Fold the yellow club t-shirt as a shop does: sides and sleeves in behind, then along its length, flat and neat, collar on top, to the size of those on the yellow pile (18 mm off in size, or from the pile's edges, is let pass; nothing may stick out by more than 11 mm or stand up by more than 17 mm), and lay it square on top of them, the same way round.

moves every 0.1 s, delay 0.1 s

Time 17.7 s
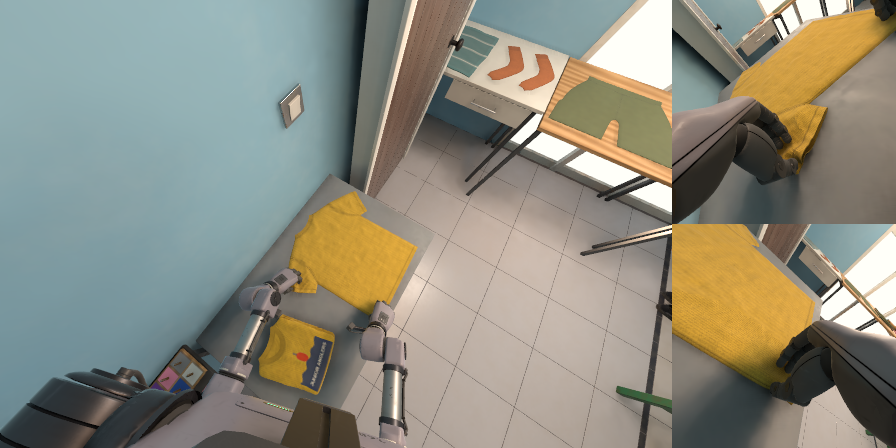C569 R538739248502600499553500585021t515529625i522565625m505565625r488566621l468567610e525644159 L456739275507600498434503425021t516471623i522435625m505435625r488435622l468434609e429647192

R501503500t504533483i499482493m500490496 L502501501t503473487i499515495m500509497
R501501500t503522488i499486495r500498500l500498500 L501502501i499514495m500508498r500503500l501503500
R501502501m500494498r500498500l500498500 L502502501t503481490i499516494r500503500l501503500
Ri499485494m500494498r500498500l500498500 L502502501t503480490m500508498r500503500l501504500
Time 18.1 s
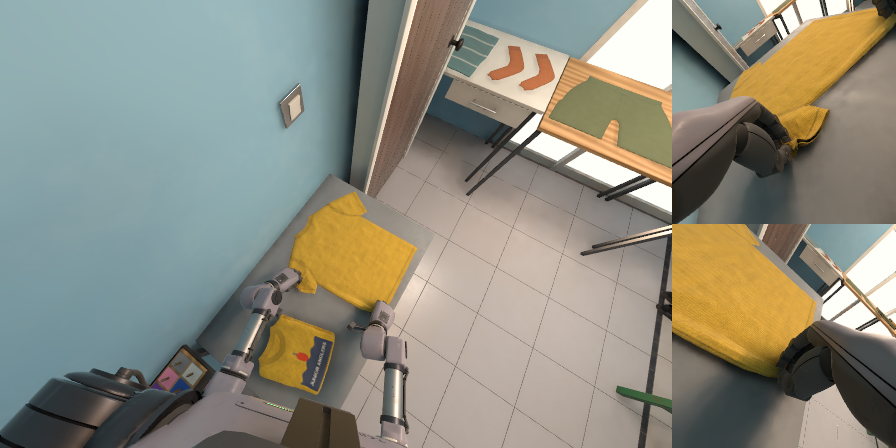C569 R538739248501600498553501585000t516548618i522559623m505559623r488561621l469562610e525644160 L457739276507600498434503425000t516453618i522441623m505441623r488440621l469439609e430648193

R501502501t504521488i499484494m500493498r500497500l501498500 L502502502t504479488i499518493m500509497r500503500l501503500
R502502502m500493498l501498500 L502502502t504478488r500503500l501503500
Ri499483494m500493498r500498500 L503503502m500509497r500503500
Rt504522488m500492498r500498500l500498500 Lt504477487i498519492m500510497
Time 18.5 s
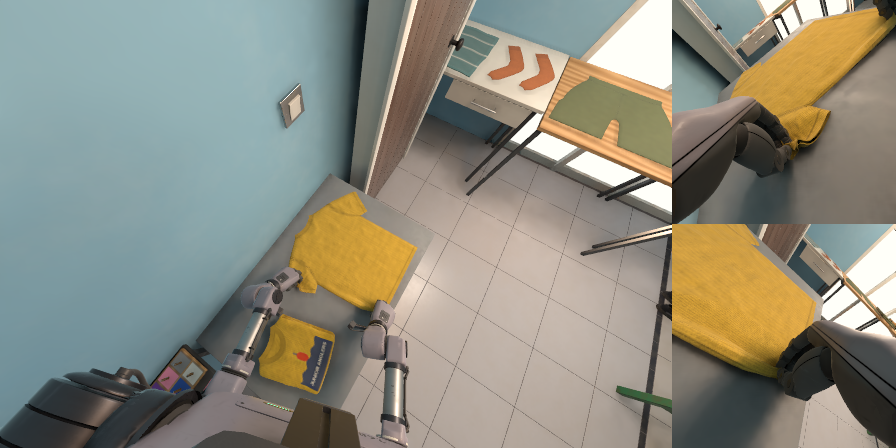C569 R539739249501600498553501585000t516548619i522559624m505558623r488557621l469559610e526644160 L458739276507600498434503425000t516453619i521442624m505442624r488444622l470444610e430648194

R501502501t504523487i499483493m500492497 L502502501t504476487r500502500l500501500
Ri499482493l500498500 Ll500501500
Rt504524487r500499500 Li498519491m500510496l500502500
Rm500492497r500499500 L501502500t504475486i498520491r500501500
R501502500r500498500l500499500 Lr500501500
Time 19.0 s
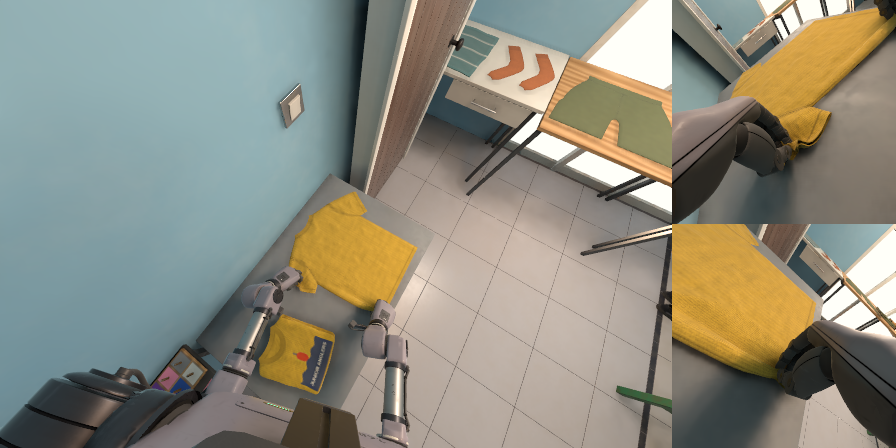C569 R539739249501600498553501585000t515548620i521558624m505557624r489555621l470556610e526644160 L458739277507600498434503425000t516453620i521442625m505443624r489447622l471446610e431648194

Rt505525486i498481492m500491496l500498500
Lr500501500
Rt505525485r500499500 Lm500511496
R501502500m500490496
Li498521491
L501502500t504474486l500501500
Ri498480492 Lr500501500
Rl500499500 Lt504473485i498521490m500511495
Rr500499500 Li498522490l500501500
Rt505526484i498480491m500490495 L501502500m500512495r500501500
R501501500t505527484 L501497500
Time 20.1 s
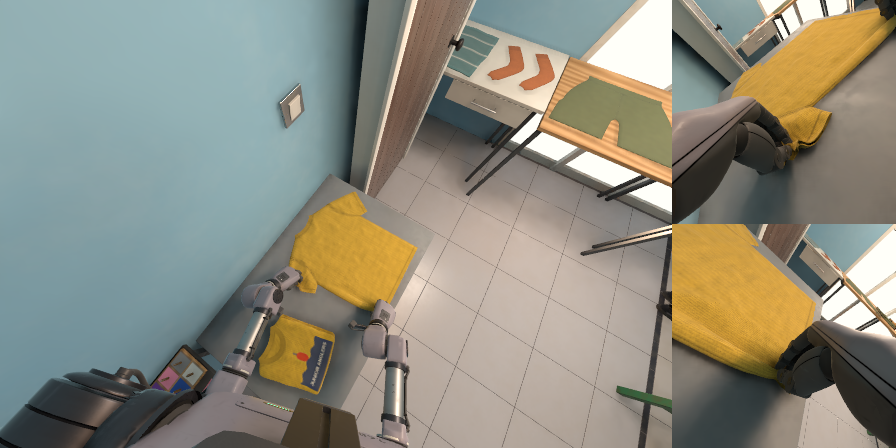C569 R539739249501600498553501585000t515548620i521558625m505556625r489553621l471554610e526644160 L458739277507600498434503425000t516453620i521442625m505444625r489448622l471447610e431648193

R501499500 L502492501
R501497501 L502488502t504473484i498523490r500501500l500501500
R501496502m500489495l500499500 L502485503m500513494
R500495502499500500500i498479491r500499500 L502484504499499500500
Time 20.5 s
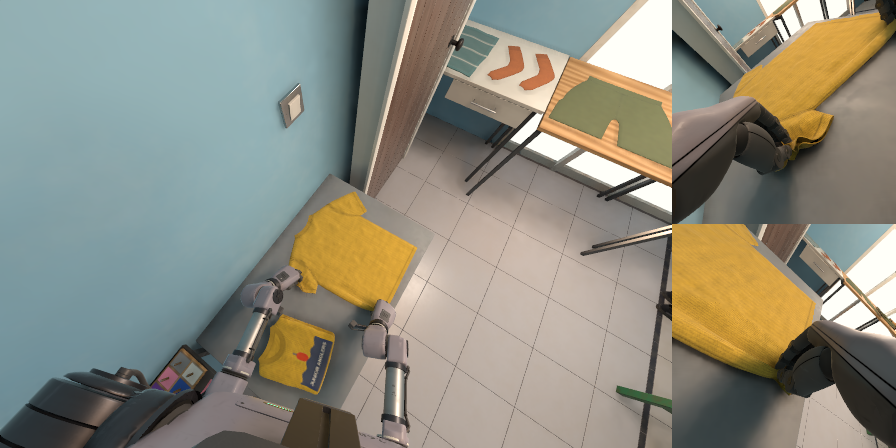C569 R539738249501600498553501585000t515548620i521558625m505557625r489552621l471554610e526644160 L458735277507600498434503425000t516453621i521442626m505443626r489449622l471448610e431647192

R501494502 L503484505
R502494503 L505484507499500501500t504472484r500501500
R502494503499500500500 L506483509499500501500
R503494504 L507482512i498524489l500501500
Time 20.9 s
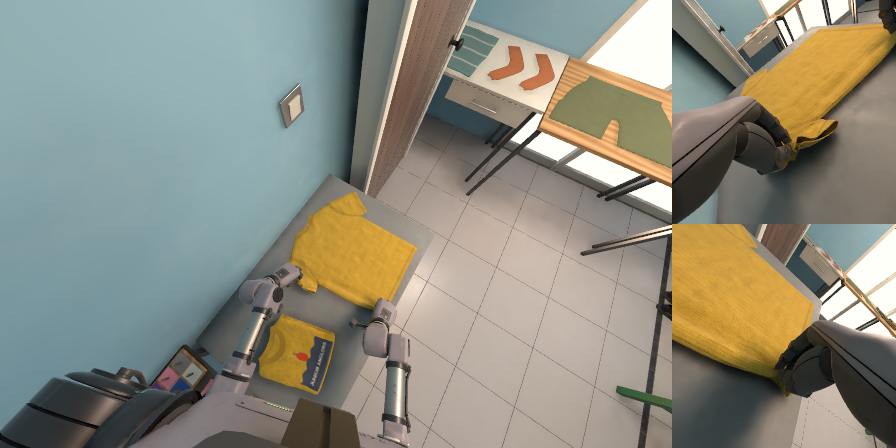C569 R540735250501600497553502585000t515548620i521558625m505556625r489552621l471553610e526644160 L460728279506600496434501425000t516453621i521442626m505444626r489450622l471449610e433647191

R503494505498501501500t505527484 L507483513499499500500m500514493
R503494506 L509483515498499501500
R504494507498500500500 L511484518498499501500t504472483
R504494507497500500500i498478490 L513485520498499501500
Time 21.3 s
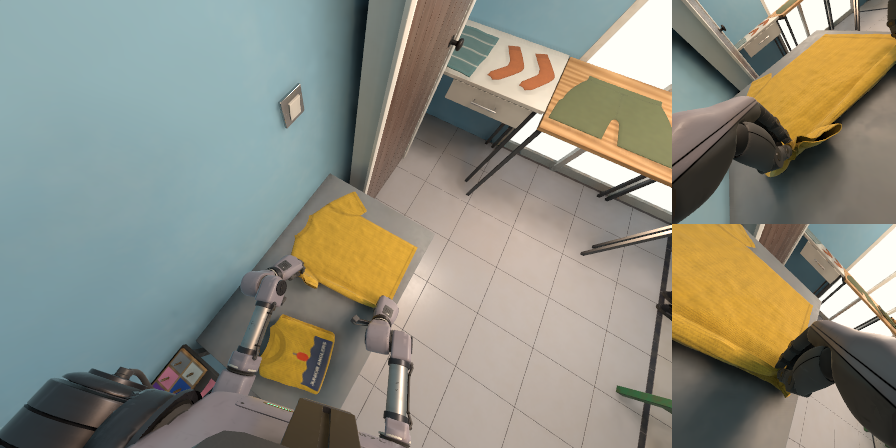C569 R541733252500600494554505584000t515549620i521558625m505557625r489551621l471553610e527645161 L463720285505600494435499424000t516453621i521442626m505444626r489451622l471449610e438649195

R505494508497501500500m500488495 L513486521498499501500
R505495509497501501500 L514488522498499502500
R506496509497500501500 L514490523498499502500
R506496509497500500500t505527483r500499500l500499500 L515492525498499501500
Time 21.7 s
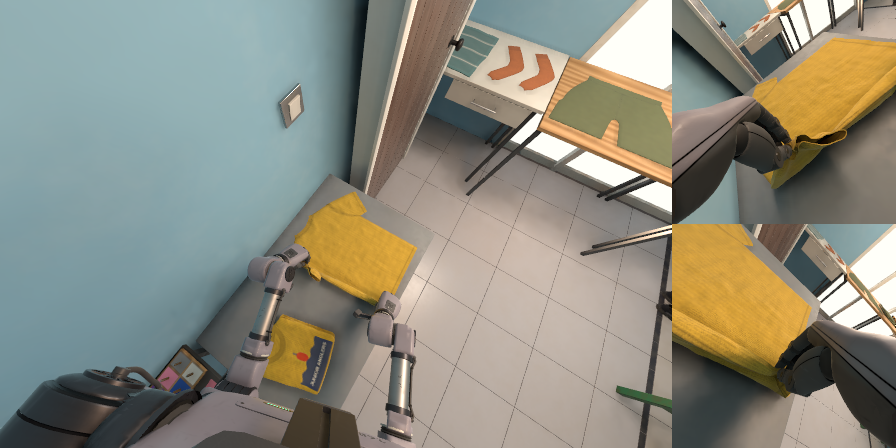C569 R543730256499599490554509583000t515549621i521558625m505556625r489551621l471553610e528647165 L469715294503600491436495423000t516453621i521442626m505444626r489451622l471450610e445651204

R506496510497501500500 L515494525498499501500
R505498510497501501500 L515497525498499502500
R506499510497501501500 L516499525498498502500
R506499509497501501500 L516501525497498502500
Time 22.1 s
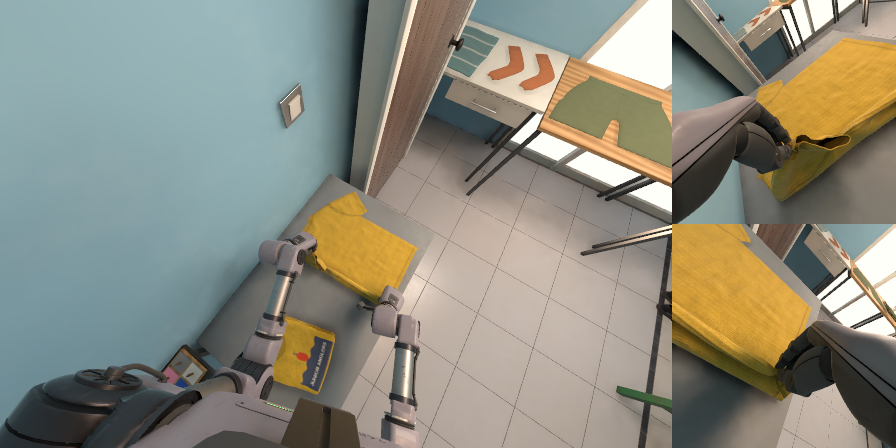C569 R545729260498599486555513583000t515549621i521558625m505556625r489551621l471552610e531648170 L476713305501599488438491422000t516453621i521442626m505444626r489451622l471450610e452651216

R505500509497500500500 L514503524
R505501508497500500500 L514506523498499501500
R505501508497501501500 L513509521498499501500
R505502507497501501500 L512510520498499501500
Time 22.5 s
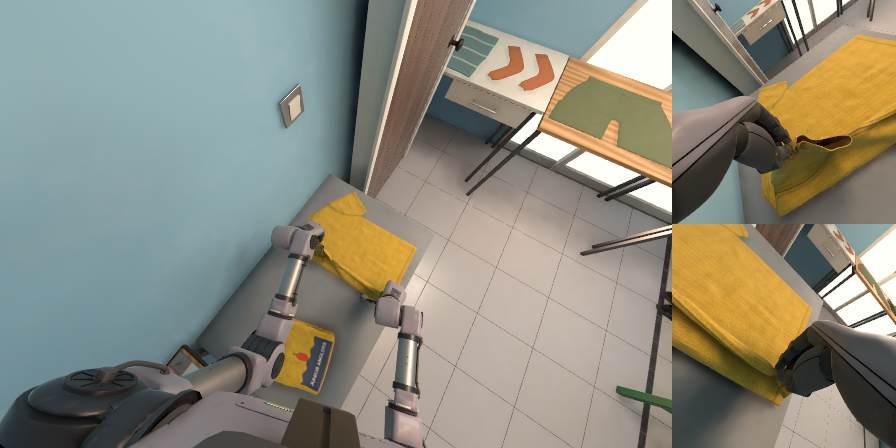C569 R548729263497598481555517581000t515549620i521558625m505556625r489551621l471552610e534650175 L482715315499599484440487421000t516453621i521442626m505444626r489451622l471450610e456650228

R504503507498500500500 L511511517499499501500
R503504506498500500500 L509513515499499501500
R503503506498501500500 L508514513499499501500
R503504504 L507515512
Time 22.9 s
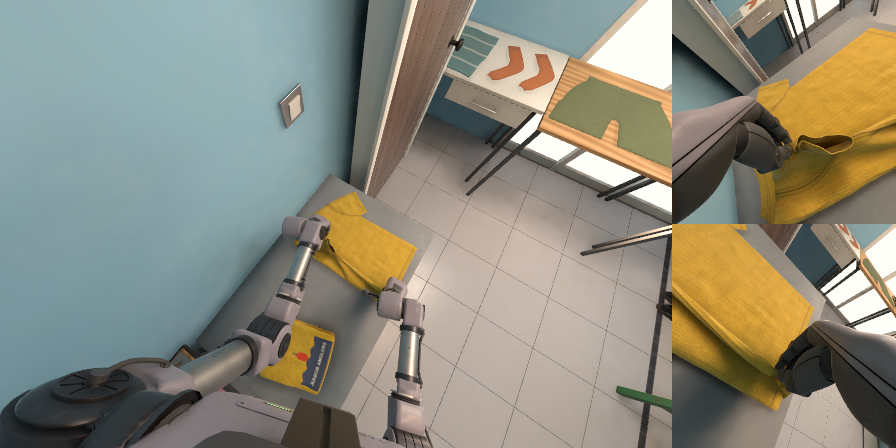C569 R549730266497598478556520581000t515549620i521558625m505556625r489551621l471552610e535651178 L486719321498598482441485421000t516453621i521442626m505444626r489451622l471450610e459649235

R502504504499500500500 L506515510500500501500
R502505502 L504515507
R501505502499500501500 L504515506500499500500
R501504502 L503515505
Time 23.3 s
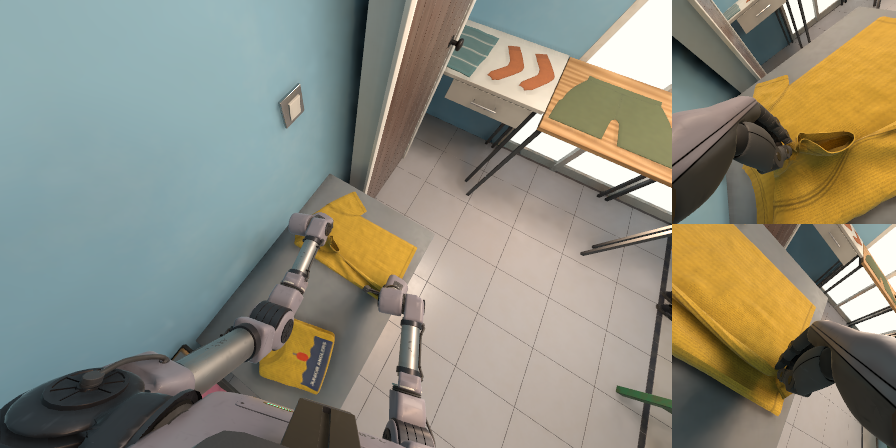C569 R550732267496597476556522580000t515549620i521558625m505556625r489551621l471552610e537652181 L489726326497598481442483421000t516453621i521442626m505444626r489451622l471450610e460646244

R501504501 L502514504500500500500
R500504501 L501513502
R500504500 L500511501
L500507500
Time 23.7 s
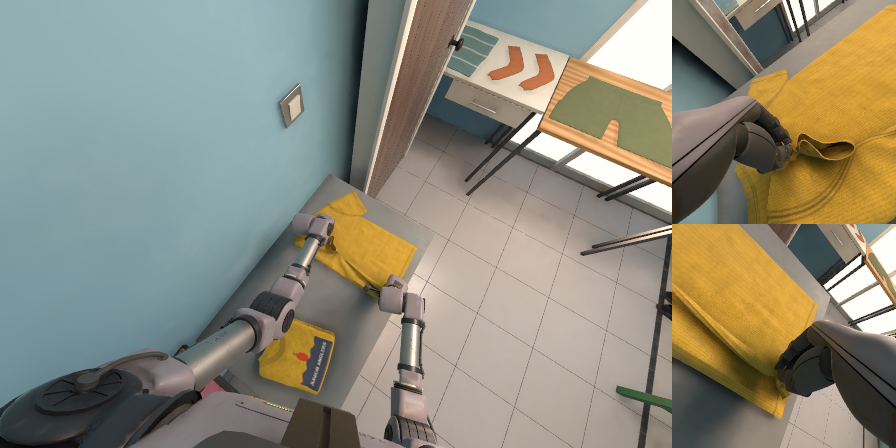C569 R550734268496597476556522580000t515549620i521558625m505556625r489551621l471552610e538652183 L490732327497598481442483421000t516453621i521442626m505444626r489451622l471450610e460645249

hold
hold
hold
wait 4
R501501502 L500501501
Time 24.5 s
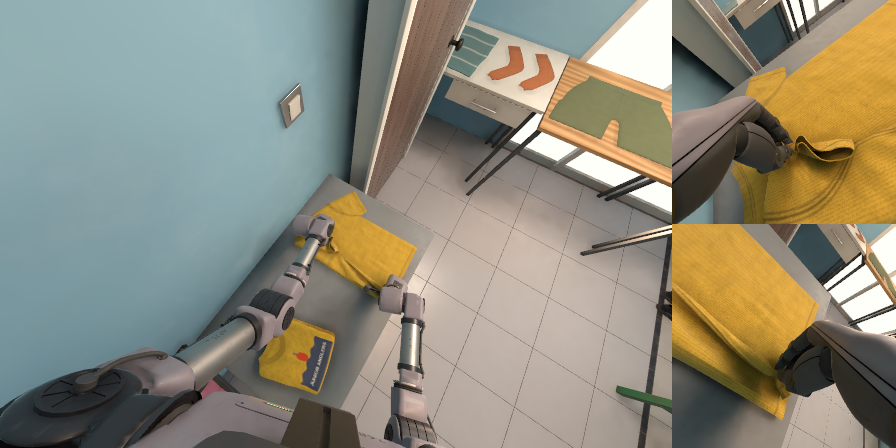C569 R550734268496597476556522580000t515549620i521558625m505556625r489551621l471552610e538652182 L490733327497598481442483421000t516453621i521442626m505444626r489451622l471450610e460645249

R502502504499501500500 L500502501
R503501505 L500503502
R502501505500501500500 L500503502500500501500
R502501504
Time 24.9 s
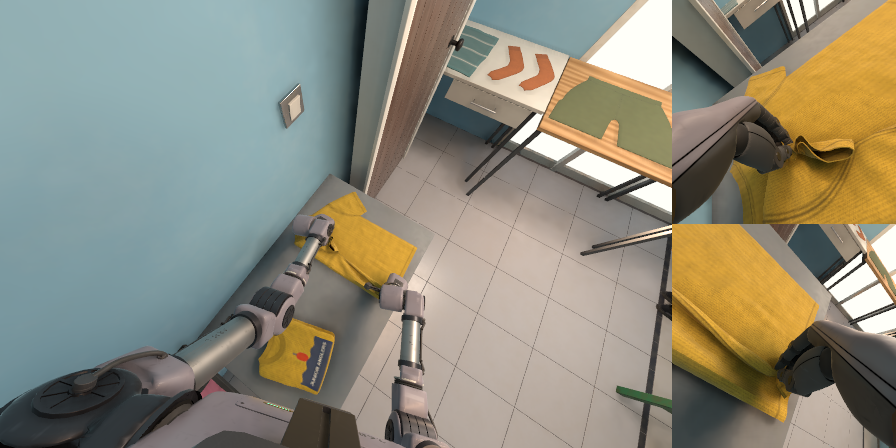C569 R551735269495597475557523579000t515549620i521558625m505556625r489551621l471552610e539652185 L490734328497598481442483421000t516453621i521442626m505444626r489451622l471450610e461644250

R502501504500501499500t505527484 L501501501i498524489
R502500504501501499500t504519490i499483493m500491496r500502500l500502500 L501500502t503480490i498519492m500510495r500498500l500498500
R502500503502500499500t502502499i499492497m500497498r500505500l499505500 L500500502501500499500t501496499i499509497m500504498r500495500l499495500
R502500503503500498500t500487504i500500499m500502500r499508500l498509500 L500500502502500498500t499511503i500500499m500498499r499492500l498491500
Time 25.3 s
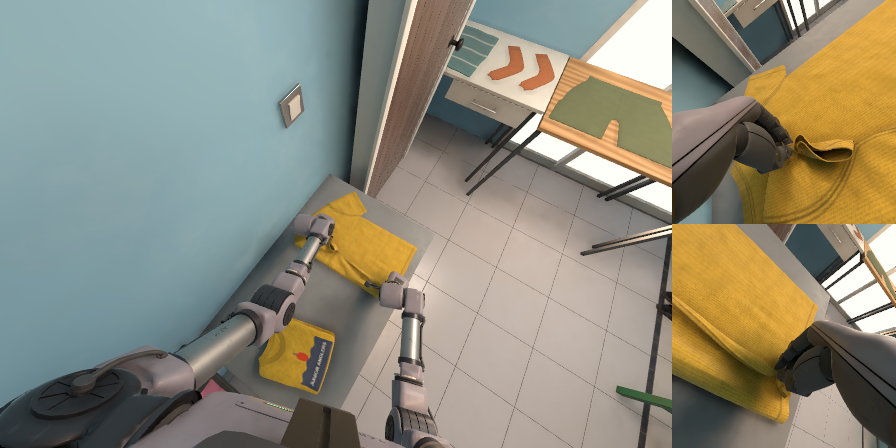C569 R552735271496597477558521579000t515549621i521558626m505556626r489552621l471554610e539652186 L490734329497598481442483420000t516453621i521442626m505443626r489449622l471448609e461644251

R501500502503500498500i500499500m500501500r500505500l499505500 L501501501502500498500i500502499m500500499l499494500
R500499502502500498500t501483504i500503500m500504500r499506500l499506500 L502500502502500499500t499514503i500498499m500496499r499493500l499495500
R501499502502500498500t500493501i500502500m500502500r500502500l500501500 L502500503502500499500t500507501i500498500m500498500r500497500
R501500502503500498500t500495500i500504500m500504500r500505500l499504500 L502500503502500498500t500505500i500495500m500495500r500495500l499495500
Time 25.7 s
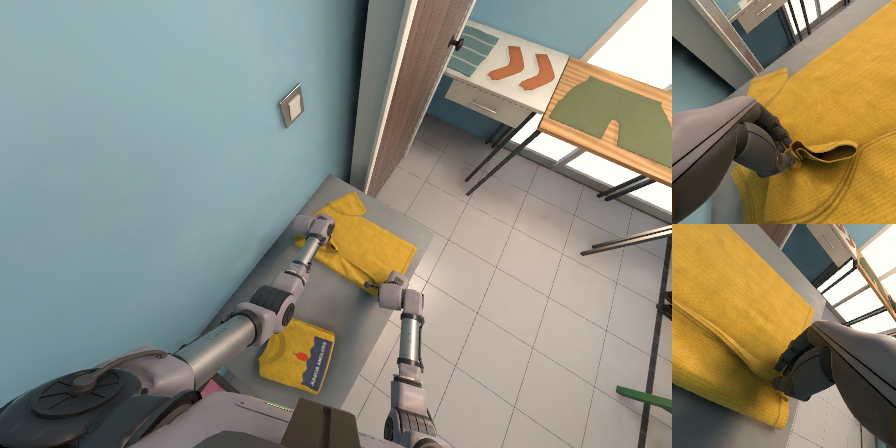C569 R553735272499598480558517579012t515532625i522560625m505560625r488560621l469561610e538652185 L491735329499599484441487420011t515467624i521441625m505441625r488441622l469441609e461644251

R501500502503500498500t500501499i500501500m500501500r500501500l500501500 L501500503502500498500t500501500i500498500m500498500r500498500l499497500
R502500502502500498500t500498500i500504500m500504500r500504500l499504500 L502500503502500499500t500503500i500495500m500496500r500495500l499495500
R502500503502500498500t500499500i500501500m500501500r500501500l500501500 L503500504502500499500t500502500i500498500m500498500r500498500l500498500
R502500504503500498500t500495500i500505500m500504500r500505500l499504500 L503499505502500498500t500505500i500495500m500495500r500495500l499495500
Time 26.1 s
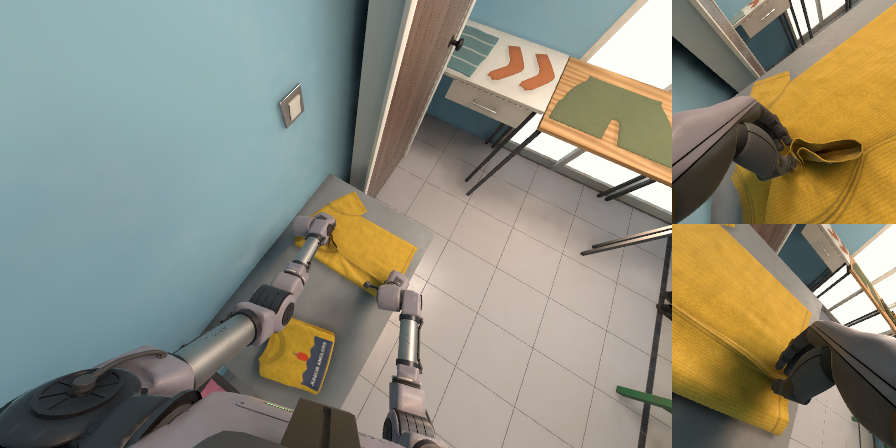C569 R554735273502599484559512580016t515531624i522562625m505563625r488563621l468564610e537652185 L492735331501599487441490420017t515469624i522437625m505437625r488436622l468436609e460643252

R502499504503500499500t500499500i500501500m500501500r500501500l500501500 L502499505t500502500i500498500m500498500r500499500l500499500
R504500505502500499500t500496500i500504500m500504500r500504500l499504500 L503500505501500499500t500504500i500495500m500496500r500496500l499496500
R506500508t500499500i500501500m500502500r500501500l500501500 L505501507502500499500t500502500i500498500m500498500r500498500l500499500
R506500510501500499500t500495500i500505500m500505500r500504500l499504500 L506500510502500499500t500505500i500495500m500495500r500495500l499495500
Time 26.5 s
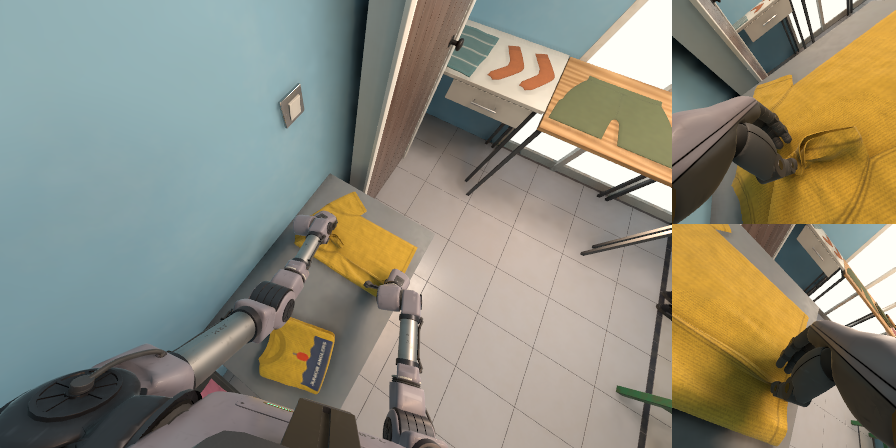C569 R555735276504599487559508580023t515528624i522566625m505566625r488566621l468567610e538652186 L493735334503599489441493420025t515473624i522433625m505433625r487433622l468432610e461642254

R506500512t500499500i500501500m500501500r500501500l500501500 L507500511502500499500t500502500i500499500m500498500r500498500l500498500
R508500513501500499500t500496500i500503500m500503500r500503500l499503500 L507500512t500503500i500497500m500497500r500497500l499497500
R509500513t500499500i500501500m500501500l500501500 L508500512501500499500
R508499513501500499500t500497500i500503500m500502500r500503500l499503500 L507500512502500499500t500502500r500498500l500498500
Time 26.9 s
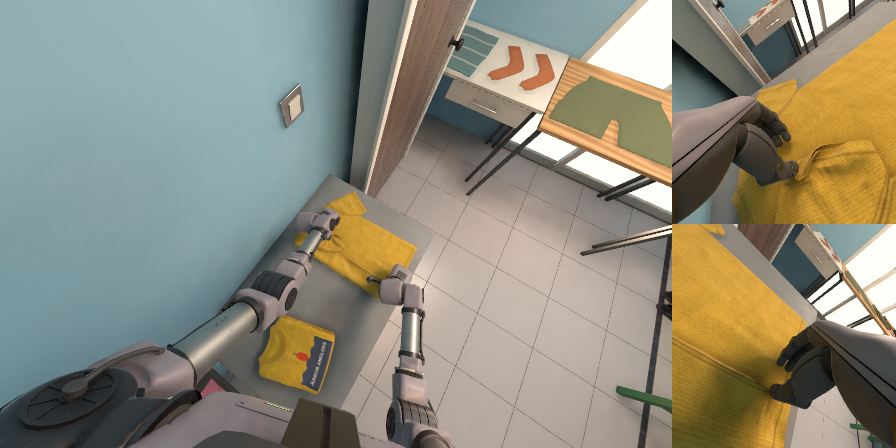C569 R559735281505599488559507580029t515525624i522569625m505569625r487569621l467570610e540652191 L496735339504600491441496419032t515476624i523430625m505430625r487429622l467429610e463638262

R507499512 L506500510502500498500t500502500i500498500m500499500r500498500l500498500
R506496510503501498500i500501500m500501500 L505497509503500498500m500499500
R505493508504502497500 L505493508504500497500m500499500
R504489507505503497500 L505488506504500497500m500499500
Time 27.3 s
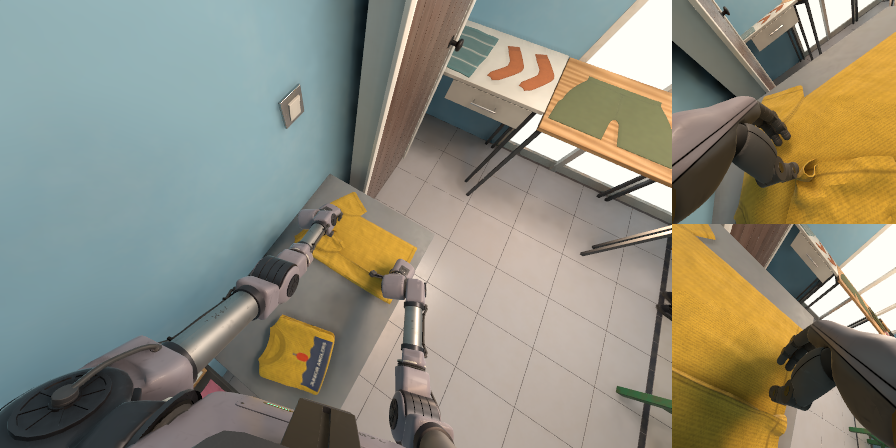C569 R561733286508599492560502580032t515523624i523570625m505570625r487571621l467572610e541653193 L499733343508600496441501419035t515478624i523428625m505428625r487428622l467427610e464635266

R504486507505502497500 L503486505504500497500
R503490505503501498500 L502490503
L500497501501500499500
hold
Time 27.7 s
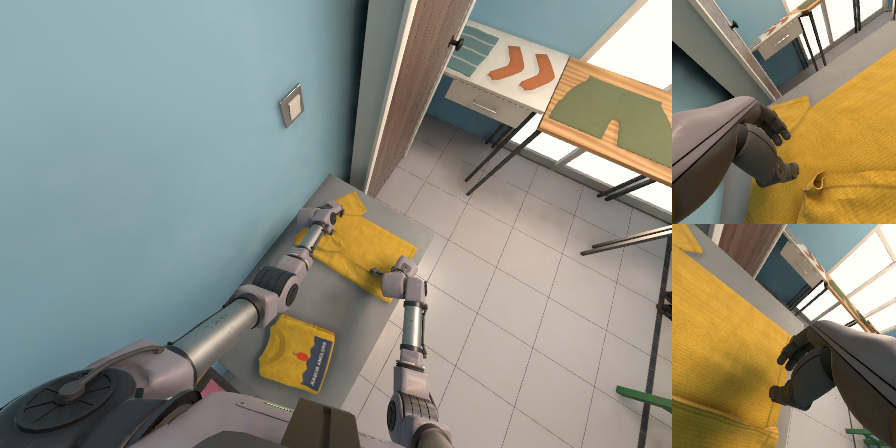C569 R563729288510599496562497578032t515523624i523570625m505570625r487571621l467572610e540652193 L500729344511599500441506420035t515478624i523428625m505428625r487428622l467427610e463638262

hold
L498500496t500499500m500501500r500501500l500501500
L496500492t501496500i500501500r500504500l501503500
L494501487t502483496i499507499m500504499
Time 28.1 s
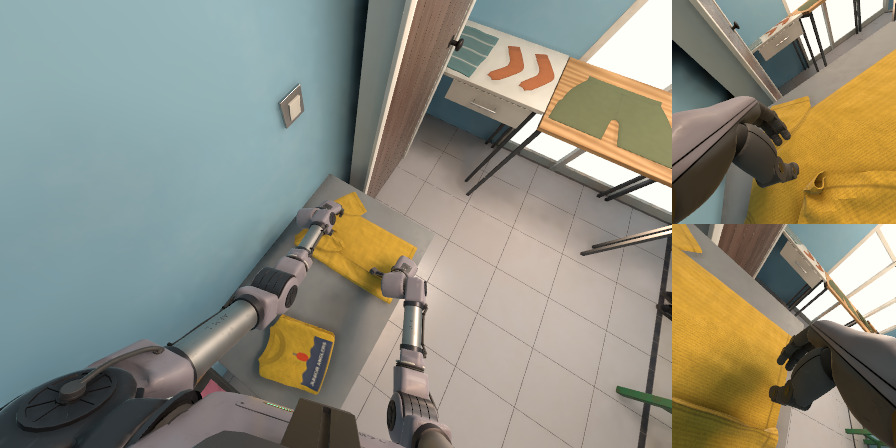C569 R563729288510599496562497578032t515523624i523570625m505570625r487571621l467572610e540652193 L499729343511599500441506419034t515477624i523428625m505428625r487429622l467428610e462639259

L494500487499500501500t500498500i500502500m500502500r500502500
L494500487t500499501i500503501m500504501r500504500l501504500
L493499486t499502502i500502501m500504501r500505500l501505500
L492500485499500501500i500504500m500505500r500505500l501505500
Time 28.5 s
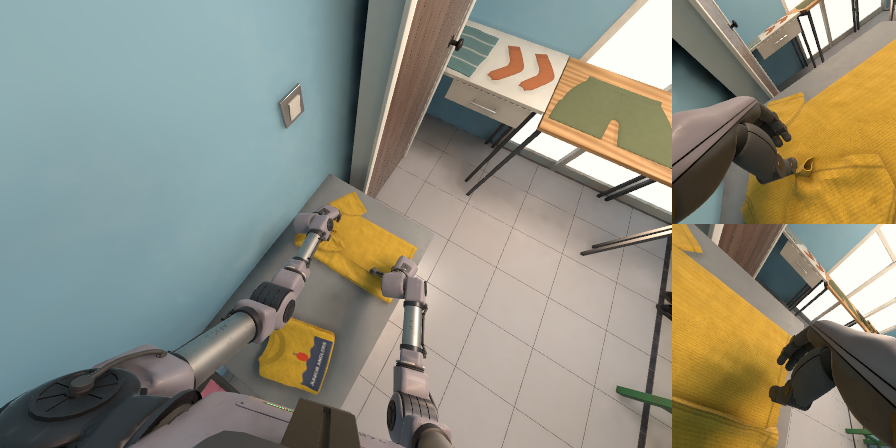C569 R563729288510599496562497578032t515523624i523570625m505570625r487571621l467572610e540652193 L496729337510600499441505419024t515472624i522432626m505433626r488434622l468433610e460644250

L492501485t500496500i499506500m500506500r500505500l501505500
L493503485t500496500i499505500m500506500r500504500l501504500
L493505485t500496500i500505500m500505500r500505500l501504500
L494508486t500497500m500502500l501503500
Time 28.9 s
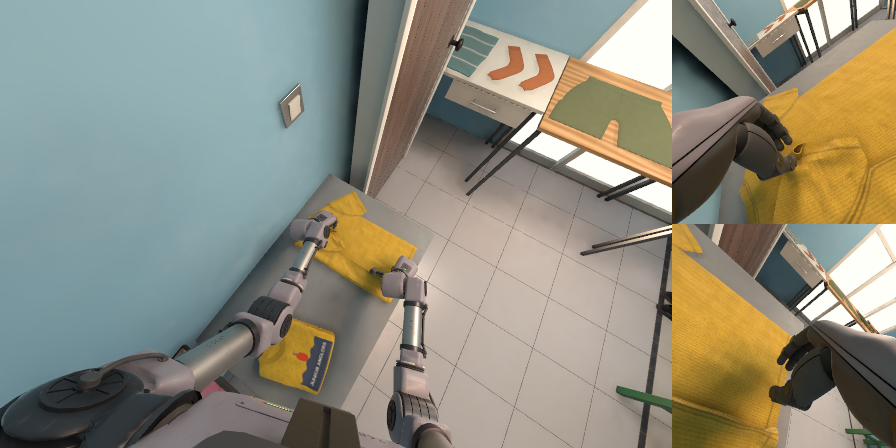C569 R563729288510599496562497578032t515523624i523570625m505570625r487571621l467572610e540652193 L493730331509600498441504419013t515467624i522438626m505440626r488439622l469438610e458647243

L496509490t501489497i499507498m500504499
L497510494t500499500i500502500m500502500
L498508498t500496499i500502499m500502499
L500507501t501489496i500506498m500503498
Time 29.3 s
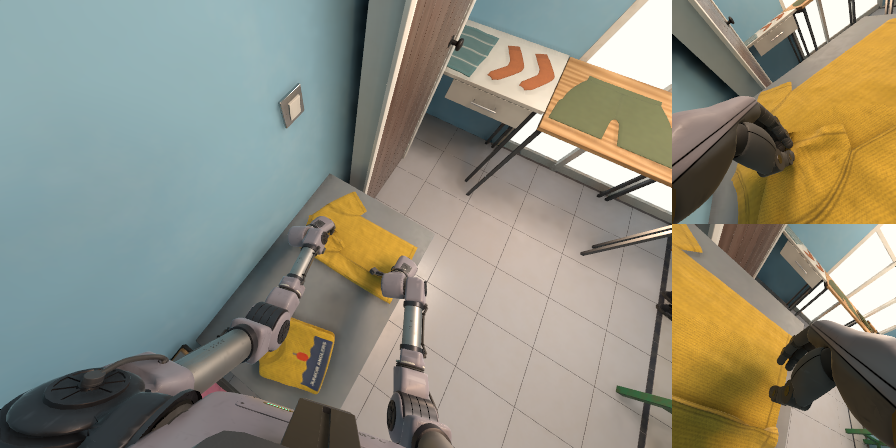C569 R563729288510599496562497578032t515523624i523570625m505570625r487571621l467572610e540652193 L491734328509600498441504419005t515462624i521443625m505442625r488441622l469440610e457648242

L501507500t500502501i500499501m500499500
L500506500i500498501m500499501
L500505500t499510502i500495501m500496501r500498500l500498500
L501503501
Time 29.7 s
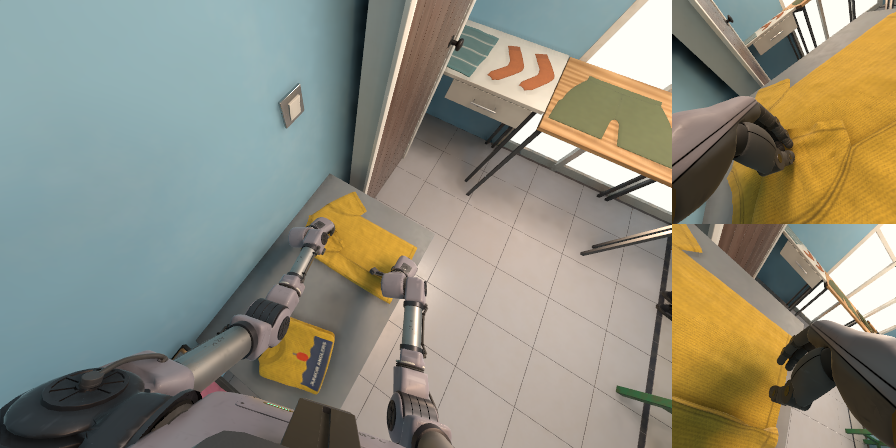C569 R563729288510599496562497578032t515523624i523570625m505570625r487571621l467572610e540652193 L491737328509600498441504419005t515462624i521443625m505442625r488441622l469440610e457647243

L502501502t500502500i500498500m500499500r500499500l500499500
L502500502t500504500i500497500m500497500r500497500l499497500
L501500502t500502500l500498500
L501500502t500505500i500495500m500495500r500495500l499495500
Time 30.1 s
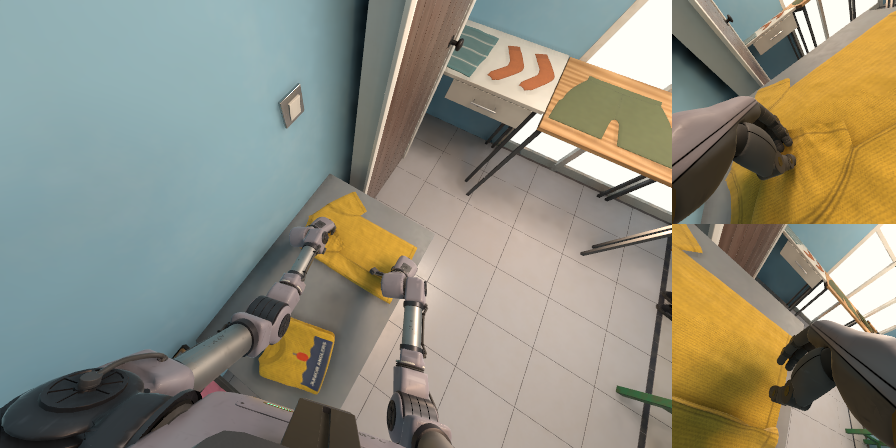C569 R563729288510599496562497578032t515523624i523570625m505570625r487571621l467572610e540652193 L492737329509600498441504419014t515468624i522439625m505439625r488438622l469437610e458646245

L502500502500500501500t500502500i500498500m500498500r500498500l500498500
L502500503t500505500i500496500m500496500r500496500l499496500
L502500503t500502500i500498500m500498500r500498500l500499500
L501500503t500505500i500495500m500495500r500495500l499496500
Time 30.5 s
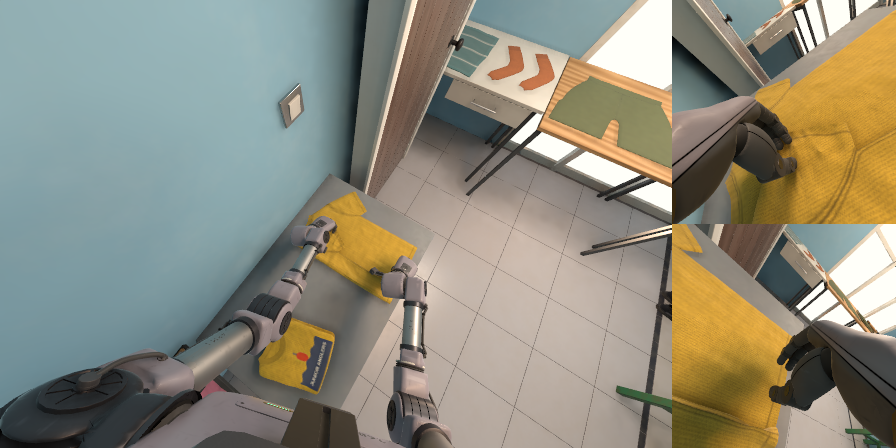C569 R563729288510599496562497578032t515523624i523570625m505570625r487571621l467572610e540652193 L493737330508600498441503419023t515472624i522434625m505435625r488434622l468433610e459646247

L501500502499500500500t500502500i500498500m500498500r500498500l500498500
L502500502t500505500i500496500m500495500r500496500l499495500
L502500502t500502500i500498500m500498500r500498500l500498500
L502500502t500505500i500495500m500495500r500495500l499495500
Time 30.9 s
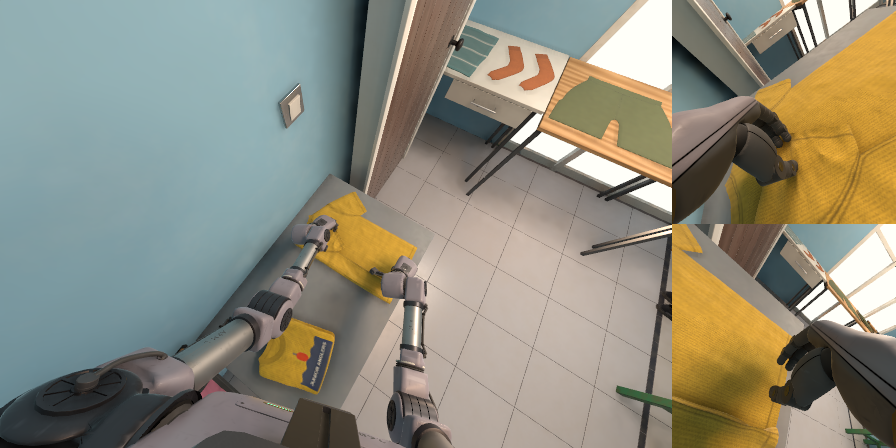C569 R563729288510599496562497578032t515523624i523570625m505570625r487571621l467572610e540652193 L494737331508600497441503419031t515476624i522431625m505430625r487430622l467429610e459645248

L501500503t500502500i500498500m500498500r500498500l500498500
L501499503t500505500i500495500m500495500r500496500l499496500
L501499503t500502500i500498500m500498500r500499500l500499500
L502500502t500505500i500495500m500495500r500495500l499496500
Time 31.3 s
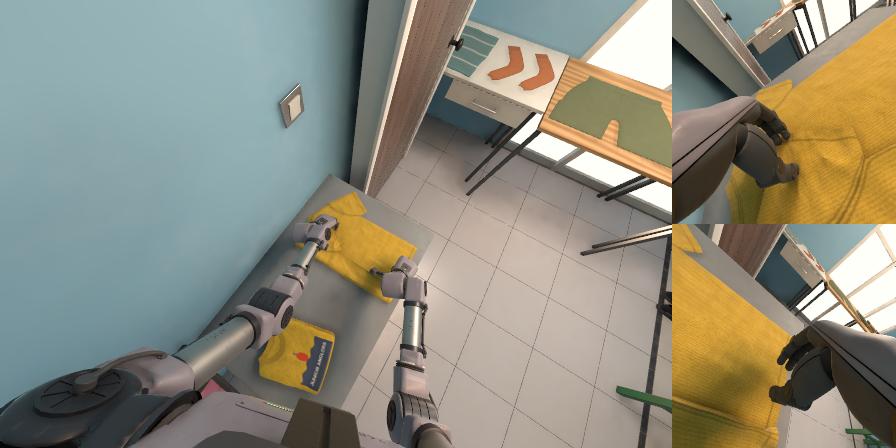C569 R563729288510599496562497578032t515523624i523570625m505570625r487571621l467572610e540652193 L494737332508600497441503419038t515479624i523427625m505427625r487427622l466426610e460644249

L502501502t500502500i500499500m500499500r500498500l500498500
L502500502t500505500i500496500m500496500r500495500l499495500
L502500503t500502500i500499500m500499500r500498500l500498500
Lt500505500i500495500m500495500r500495500l499496500
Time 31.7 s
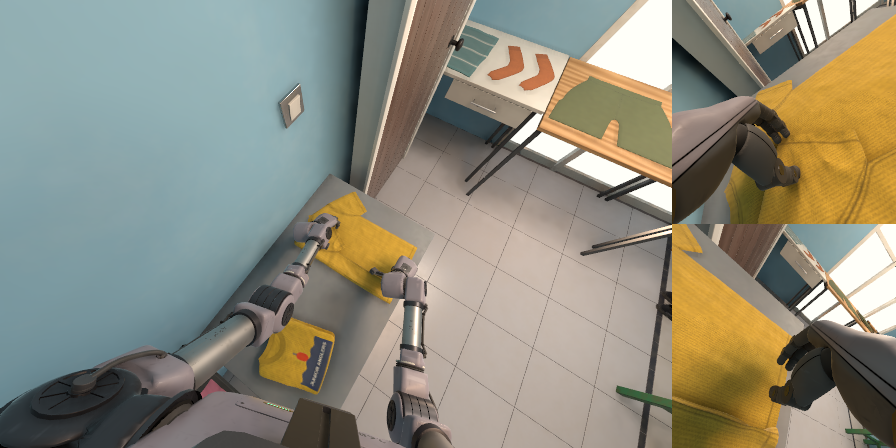C569 R563729288510599496562497578032t515523624i523570625m505570625r487571621l467572610e540652193 L495737333508600497441503419045t515484624i523423625m505423625r487423622l465422610e460644251

L501499503t500507500i501493500m500493500r499493500l499494500
L501494503
L501489503
L501486503499500499500r500499500
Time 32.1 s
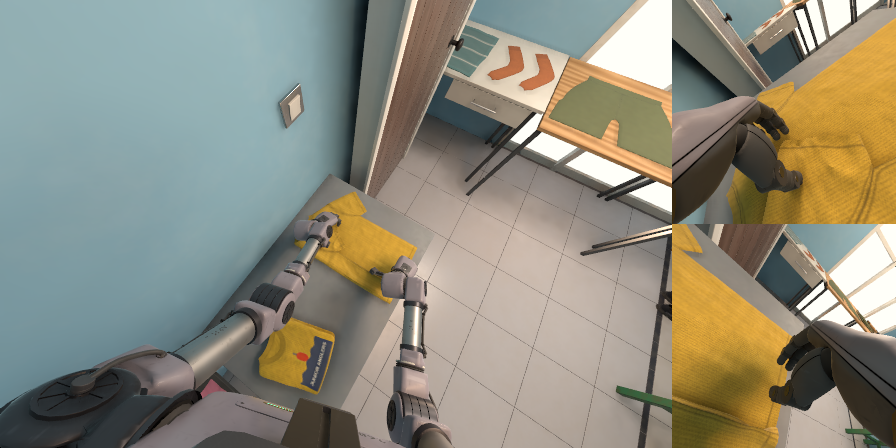C569 R563729288510599496562497578032t515523624i523570625m505570625r487571621l467572610e540652193 L495735334508600498441503419059t515490624i524416625m505416625r486415622l464416610e461644251

L500486502499500498500
L499486504
L500487503500500499500
L500492502
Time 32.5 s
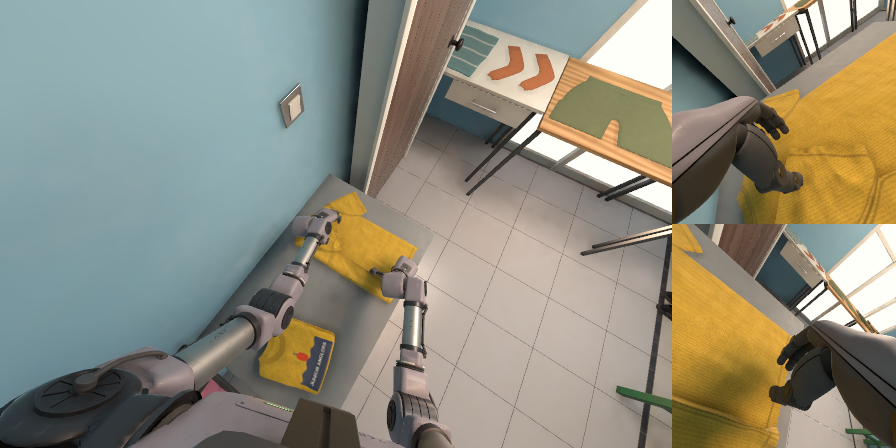C569 R563729288510599496562497578032t515523624i523570625m505570625r487571621l467572610e540652193 L496729335510599497441503419060t515491624i524416625m505416625r486415622l464416610e460645249

hold
L500500500
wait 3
B503499500
B513496500
